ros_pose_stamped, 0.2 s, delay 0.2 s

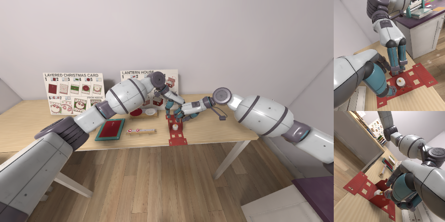R 690 -113 98, 25 32 -91, -7 95 31, 14, tips 21 41 153, 29 75 154, 6 76 155. L 733 -84 93, -14 2 -99, -7 100 3, 59, tips 21 -18 153, 30 -98 155, 6 -98 154. Base. Head -3 41. Camera 227 -4 576, 75 -4 -66, -5 -100 0
right_pose: {position: {x: 0.6903, y: -0.1133, z: 0.0983}, orientation: {x: -0.016, y: 0.978, z: 0.163, w: 0.128}}
right_gripper: {position: 0.0144}
right_thumb: {thumb_x: 0.0213, thumb_y: 0.0407, thumb_z: 0.1531}
right_index: {index_x: 0.0294, index_y: 0.0754, index_z: 0.1542}
right_middle: {middle_x: 0.0061, middle_y: 0.0755, middle_z: 0.1547}
left_pose: {position: {x: 0.7327, y: -0.0843, z: 0.0932}, orientation: {x: 0.037, y: -0.997, z: -0.012, w: 0.072}}
left_gripper: {position: 0.0589}
left_thumb: {thumb_x: 0.0213, thumb_y: -0.0184, thumb_z: 0.1529}
left_index: {index_x: 0.0302, index_y: -0.0975, index_z: 0.1546}
left_middle: {middle_x: 0.0058, middle_y: -0.0979, middle_z: 0.1545}
base: {forward: 0.0000, left: 0.0000, turn_left: 0.000}
head: {pan: -0.049, tilt: 0.720}

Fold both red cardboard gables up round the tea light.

right_pose: {position: {x: 0.6775, y: -0.1141, z: 0.1066}, orientation: {x: -0.016, y: 0.977, z: 0.152, w: 0.148}}
right_gripper: {position: 0.0268}
right_thumb: {thumb_x: 0.0213, thumb_y: 0.0324, thumb_z: 0.1542}
right_index: {index_x: 0.0294, index_y: 0.0804, index_z: 0.1552}
right_middle: {middle_x: 0.0061, middle_y: 0.0807, middle_z: 0.1547}
left_pose: {position: {x: 0.7325, y: -0.0845, z: 0.0915}, orientation: {x: 0.037, y: -0.997, z: -0.012, w: 0.072}}
left_thumb: {thumb_x: 0.0220, thumb_y: -0.0190, thumb_z: 0.1528}
left_index: {index_x: 0.0297, index_y: -0.0980, index_z: 0.1549}
left_middle: {middle_x: 0.0058, middle_y: -0.0980, middle_z: 0.1544}
base: {forward: 0.0000, left: 0.0002, turn_left: 0.000}
